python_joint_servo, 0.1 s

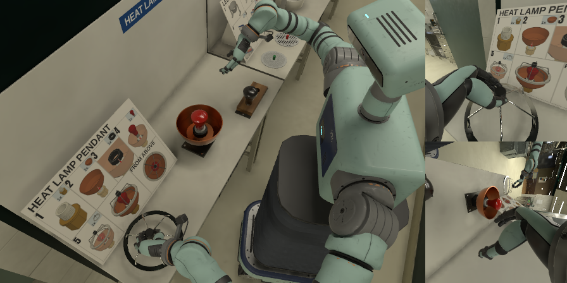R joints 4 69 21 131 -117 87 94, 394 -329 239, 62 -17 -77, 12 99 -12, 66, tips 12 0 105, 18 79 106, 4 79 106. L joints 31 72 -40 113 -159 47 -87, 530 271 113, 33 -59 -74, -88 -48 0, 20, tips 13 -23 104, 18 -54 106, 3 -55 105. Torso joints 296. Base. Camera 320 475 935, 8 -55 -83, -99 -16 0
right.servo_j([0.078, 1.202, 0.372, 2.289, -2.048, 1.511, 1.636])
right.gripper.move(0.066)
right.move_thumb(0.012, 0.000, 0.105)
right.move_index(0.018, 0.079, 0.106)
right.move_middle(0.004, 0.079, 0.106)
left.servo_j([0.549, 1.252, -0.691, 1.968, -2.770, 0.823, -1.514])
left.gripper.move(0.020)
left.move_thumb(0.013, -0.023, 0.104)
left.move_index(0.018, -0.054, 0.106)
left.move_middle(0.003, -0.055, 0.105)
torso.move(0.296)
base.move(0.000, 0.000, 0.000)

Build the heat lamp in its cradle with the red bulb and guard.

right.gripper.move(0.067)
right.move_thumb(0.012, -0.001, 0.104)
left.servo_j([0.562, 1.268, -0.688, 1.979, -2.748, 0.833, -1.520])
left.gripper.move(0.005)
left.move_thumb(0.015, -0.039, 0.099)
left.move_index(0.017, -0.042, 0.102)
left.move_middle(0.003, -0.051, 0.104)
